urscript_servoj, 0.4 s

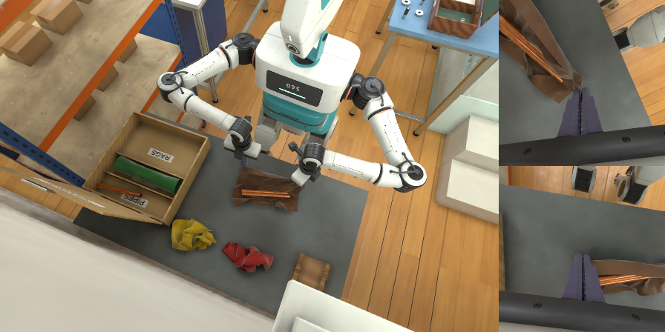R joints 91 31 -91 116 -89 89 -99, 372 -86 897, 0 1 -100, -7 100 1, 2. L joints 82 45 -80 125 -92 97 -27, 355 157 897, 0 0 -100, -96 28 0, 4. Torso joints 327. Base. Camera 798 172 1983, -36 -20 -91, -44 90 -2
servoj([1.5956, 0.5452, -1.5851, 2.0252, -1.5509, 1.5527, -1.7345]) # right
rq_move(251) # right
servoj([1.4250, 0.7864, -1.3946, 2.1866, -1.6133, 1.6882, -0.4659]) # left
rq_move(248) # left
set_torso([0.327])
set_base([0.000, 0.000, 0.0000])

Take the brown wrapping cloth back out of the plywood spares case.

servoj([1.5663, 0.5449, -1.6130, 2.0648, -1.5931, 1.5344, -1.6935]) # right
rq_move(253) # right
servoj([1.3868, 0.7923, -1.4234, 2.2274, -1.6639, 1.6614, -0.5066]) # left
rq_move(244) # left
set_base([0.000, 0.000, -0.0003])
